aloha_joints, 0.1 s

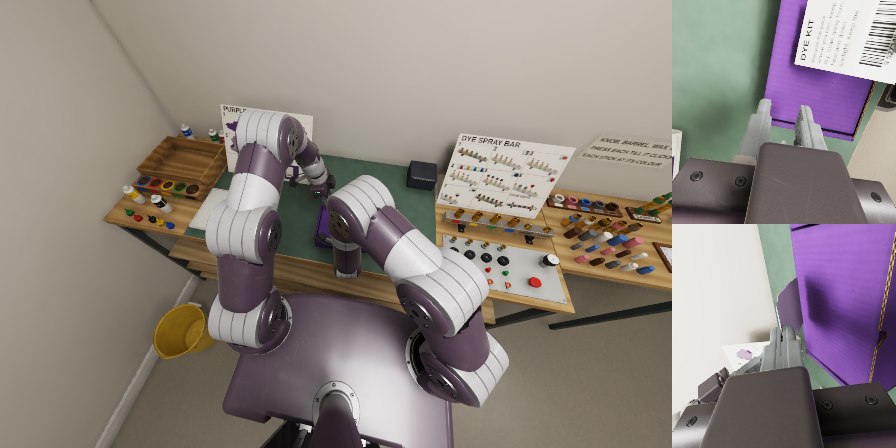R joints -51 40 32 113 46 -68 93, 437 41 1016, 90 6 -43, -43 -3 -90, 0. L joints 1 40 17 87 26 35 -108, 521 140 1015, 8 -26 -96, -99 -8 -6, 28. Torso joints 823. Base. Camera 9 16 1684, 52 10 -85, 19 -98 0
[0.012, 0.690, 0.298, 1.510, 0.457, 0.616, -1.878, 0.30, -0.888, 0.694, 0.553, 1.971, 0.801, -1.179, 1.631, 0.00, 0.823, 0.000, 0.000, 0.000]

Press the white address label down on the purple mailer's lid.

[0.013, 0.690, 0.298, 1.511, 0.458, 0.616, -1.880, 0.30, -0.887, 0.691, 0.553, 1.972, 0.796, -1.178, 1.632, 0.00, 0.823, 0.000, 0.000, 0.000]
